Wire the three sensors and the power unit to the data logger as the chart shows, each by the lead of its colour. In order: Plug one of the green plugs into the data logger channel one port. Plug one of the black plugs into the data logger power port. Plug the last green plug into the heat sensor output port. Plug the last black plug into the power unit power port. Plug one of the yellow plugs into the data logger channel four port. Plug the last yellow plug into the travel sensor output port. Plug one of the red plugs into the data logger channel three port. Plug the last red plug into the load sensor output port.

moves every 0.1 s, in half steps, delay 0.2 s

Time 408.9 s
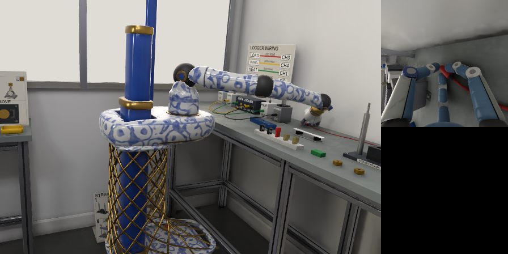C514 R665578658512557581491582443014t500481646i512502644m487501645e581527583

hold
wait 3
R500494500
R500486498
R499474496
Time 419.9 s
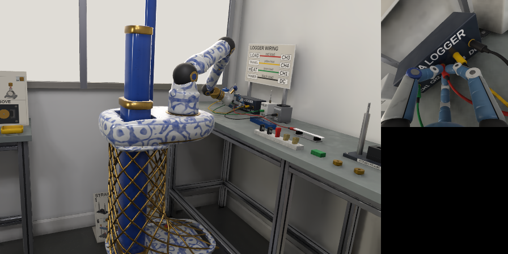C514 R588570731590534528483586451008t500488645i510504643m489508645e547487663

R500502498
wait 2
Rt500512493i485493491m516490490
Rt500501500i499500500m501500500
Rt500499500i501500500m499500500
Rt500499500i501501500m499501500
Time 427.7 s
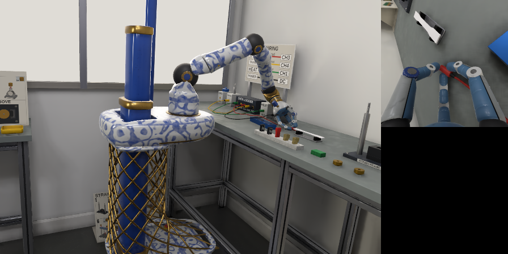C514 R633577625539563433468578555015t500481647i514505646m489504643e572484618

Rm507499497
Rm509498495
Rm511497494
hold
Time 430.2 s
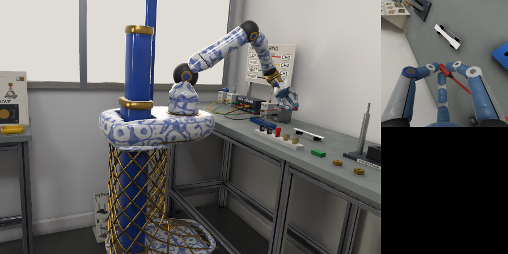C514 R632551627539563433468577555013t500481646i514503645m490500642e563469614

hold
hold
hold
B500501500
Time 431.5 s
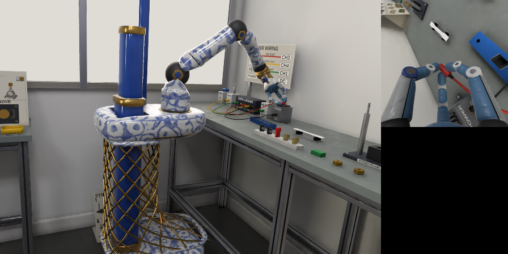C514 R619550646539563433468577555013t500481646i514503645m490500642e549469635

R500500500 B495535501
B497526500
B498517500
hold
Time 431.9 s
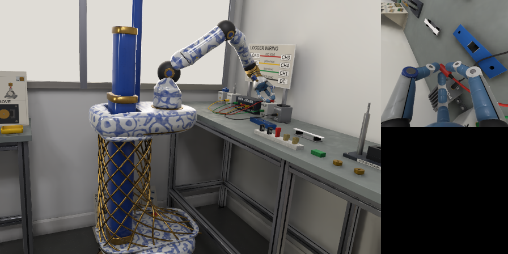C514 R609550660539563433468578555013t500481646i514503645m490500642e540469648

hold
hold
hold
hold
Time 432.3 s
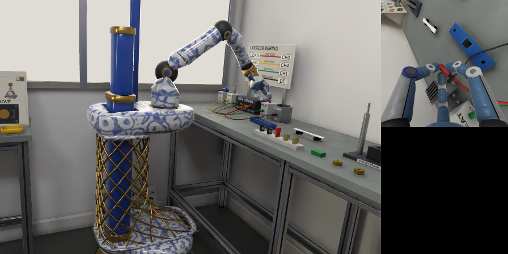C514 R608550662539563433468577555013t500481646i514503645m490500642e539469649

hold
R496498503500498500500
R483494516500492500500
R467486531502484502500
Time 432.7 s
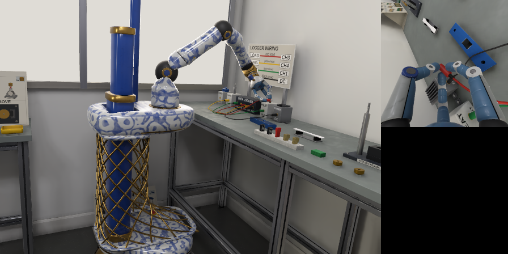C514 R608550662540563433468577554013t500481646i514503645m490500642e539469649

R450480546502474502500
R437478557502468502500
R429478564503464504500
R429480564503464504500
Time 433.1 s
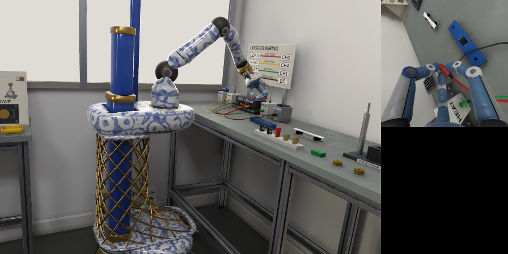C514 R600547670549564441460577550013t500481646i514503645m490500642e532462650

R429482564503464504500e459468500
R429484566503464504500
R431488564501464504500
R431492564501464504500
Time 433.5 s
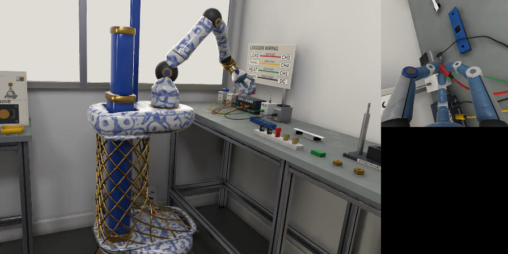C514 R584543686563566459445575537013t500481646i514503645m490500642e522454650

R431494564501464504500
R431496564503464506500
R431500566503464506500e476490504
R431504566501464504500e485494507
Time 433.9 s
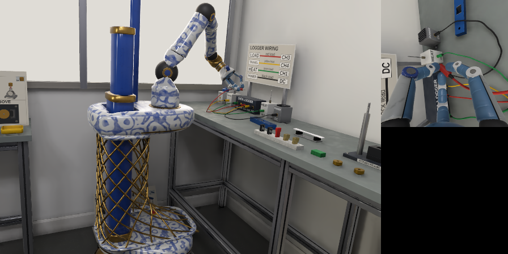C514 R569541701570568477436574521013t500481646i514503645m490500642e514449652

R433506566501464504500e488496512
R431508564501464504500e490498514
R431510566501464504500
R433512568501464504500
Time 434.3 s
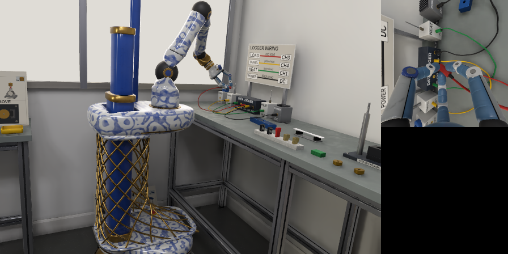C514 R557542714572569494431572506013t500481646i514503645m490500642e512448655

R445510574501468504500
R460508579501474504500
R478506590500482502500e532534549
R490504598500488500500e536544558
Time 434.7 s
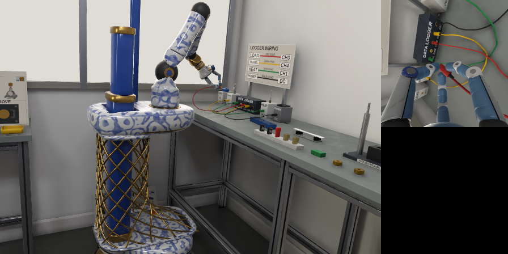C514 R544545730570571511430571489013t500481646i514503645m490500642e513451661

R499504602500492500500e529548566
R501508602502492500500e521550567
R503514601502492500500
R503518601502492500500
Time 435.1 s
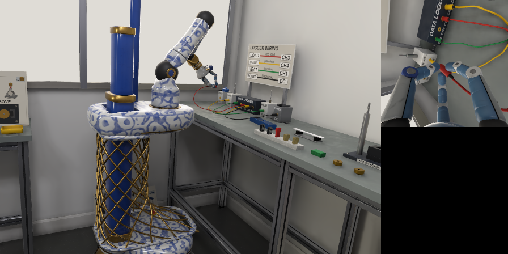C514 R542546751568571516431570482013t500481646i514503645m490500642e519461675

R503524601502492500500
R503530599502492500500
R504536595502494498500
R505540589504494497500
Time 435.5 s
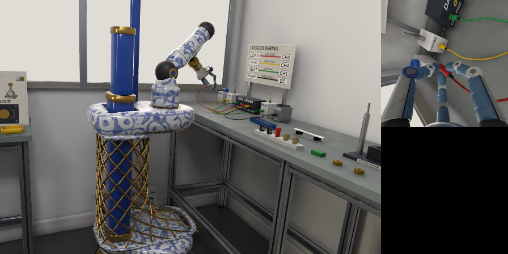C514 R542550773567572520431570478013t500481646i514503645m490500642e520474690

R510546573504494499500
R516550554
R518546531
R519540515502498498500
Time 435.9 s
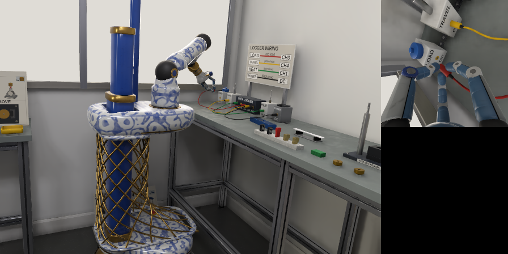C514 R544560790566572522432570476013t500481646i514503645m490500642e517488702

R515524503
R508514500
hold
hold
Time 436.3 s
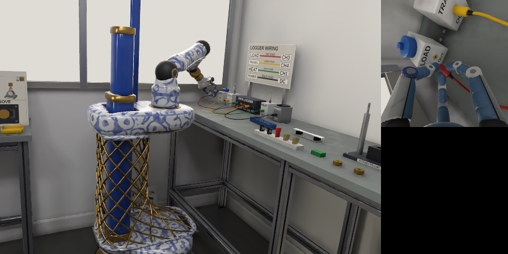C514 R547567793567571523433570476013t500481646i514503645m490500642e518492704

R502498500
hold
R502500500
hold
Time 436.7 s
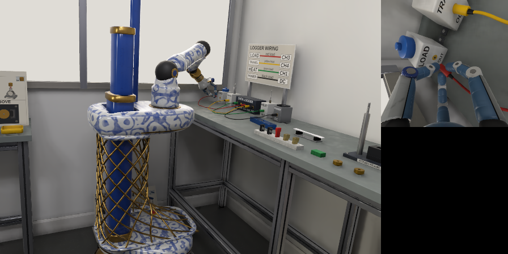C514 R547567793567571523433570476013t500481646i514503645m490500642e518493704

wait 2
R512504500
R525510501
R523510504502498500500
R511506506
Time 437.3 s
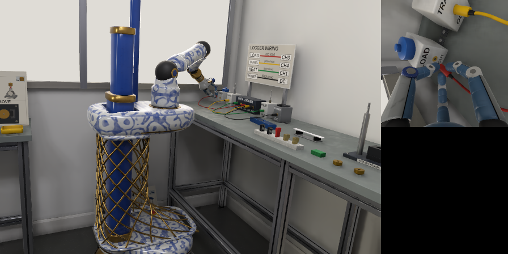C514 R550568793567571523433570476013t500481646i514503645m490500642e519494704

R505504507
R505504507
R505502505
R505498503502500498500
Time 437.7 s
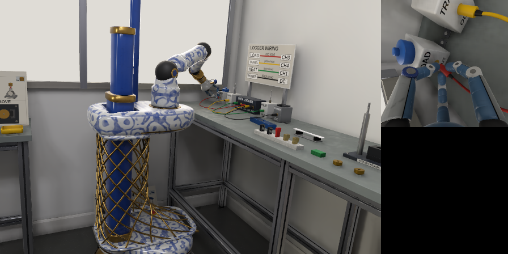C514 R552570795566571524433571476013t500481646i514503645m490500642e519495704

R506500501504500487500
R506502501510500476500
R506500501512502469500
R508500500512502467500e485516515
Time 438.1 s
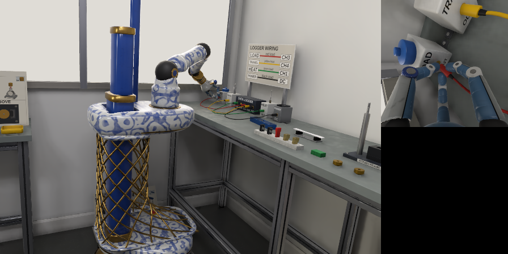C514 R553570795572564526440577478013t500481646i514504645m490501642e518495706

R506504501512500467500e483520517
R507506503512500469500
R506502501509500474500
R506500501506500480500
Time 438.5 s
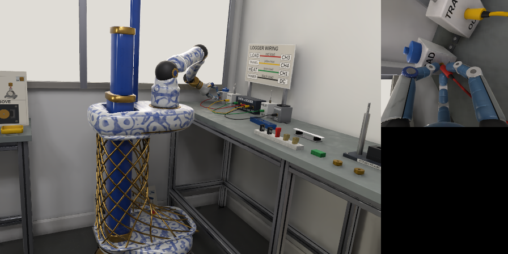C514 R554570795585543531459590486014t500481646i514504645m490503642e514499709

R506500501504500489500
hold
hold
Rt500491500i504503499m497502498
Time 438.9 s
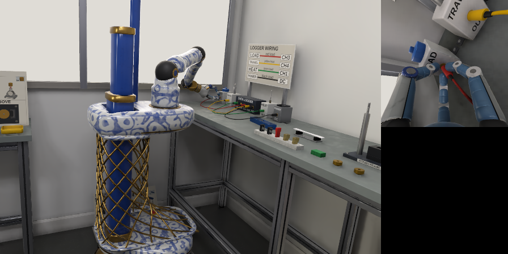C514 R554569796588535532467594489013t500481646i514503645m490503642e512501711

Ri507504499m493504499
hold
Rt500495501i507504499m493504499
Rt500494502i505503501m493504499
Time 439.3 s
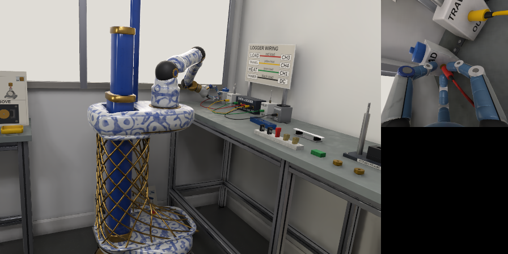C514 R555569796588534532467594489025t500475645i519506644m485506641e512501711

Rt500492502i502501501m493504500
Rt500491502m495503501
R504498499t500490503m498501501
Rt500490503
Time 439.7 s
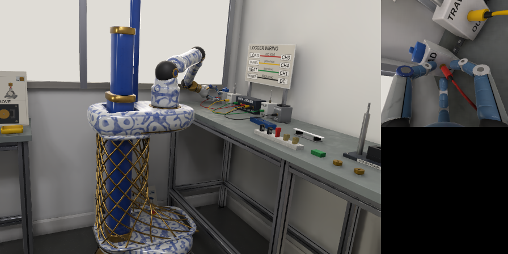C514 R554569796588534532468594489034t500473646i523508645m478510640e512501711

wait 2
Rt500493502
R504500501500498500500t500503500i499505502m495505506
R499504496500488500500t500508500i494502502m500503506
R494512489500478500500t500512500i491499502m504500505
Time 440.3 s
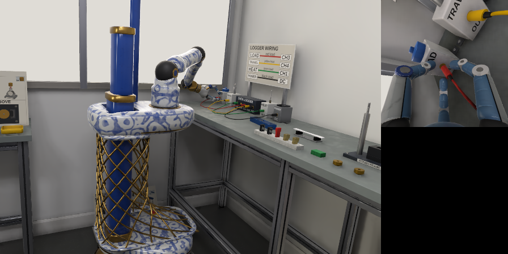C514 R554569796588534533468594489036t500472646i522508645m477511642e512501711

R494510489500482502500t500512500i490496501m508496502
Rt500510500i495498500m510494500
Rt500505500i495497500m511494500
Rt500503498i496497497m503498498
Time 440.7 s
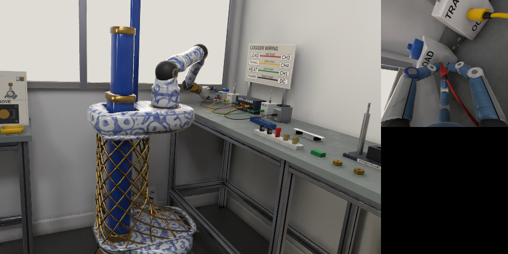C514 R554571794584534542469594485019t500484647i513508647m481511647e515497708

Rt500510494i486492492m510494493
Rt500516490i480489486m516491487
Rt500517491m517490489
Rt500523486i476486480m524486482
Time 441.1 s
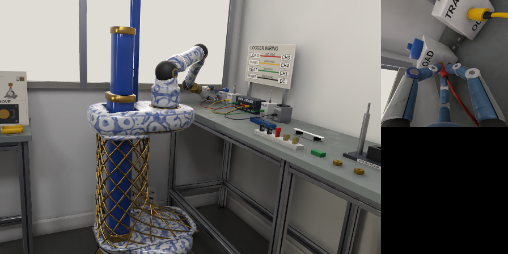C514 R554571794584534542469594485009t500486646i508504644m487507644e515497708

R498502502t500523486i475486480m525486481
R503500506
R505500505m525485481
R509500506
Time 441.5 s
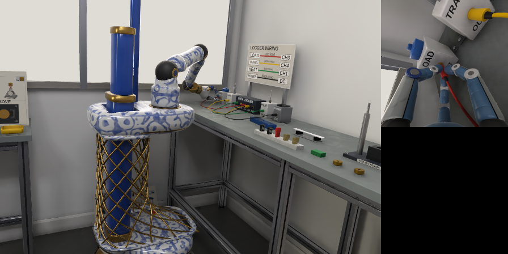C514 R554571795584534542469594486008t500488645i507504644m487508644e515497708

R510502510
R512502512
R516502507
R519502504i475485479
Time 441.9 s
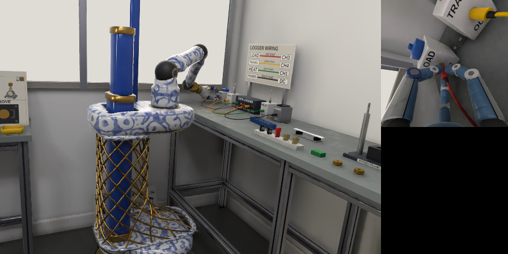C514 R554570795584534542469594485008t500488644i507505644m487508644e515498708

R520504508
R517508513
R514506512
R516504509
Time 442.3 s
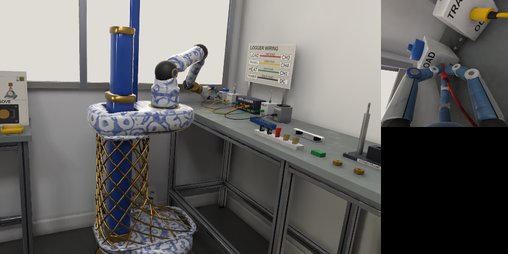C514 R555570795584534542469594486008t500489644i507505643m487509644e515498708

hold
hold
R507504505
R498504500
R496504499
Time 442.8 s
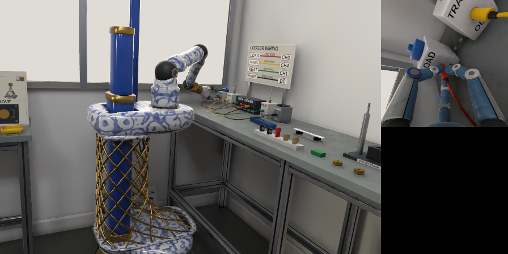C514 R555570795584534542469594485008t500489644i507505643m487509644e515497708

R498502500498500500500
hold
hold
R507502507
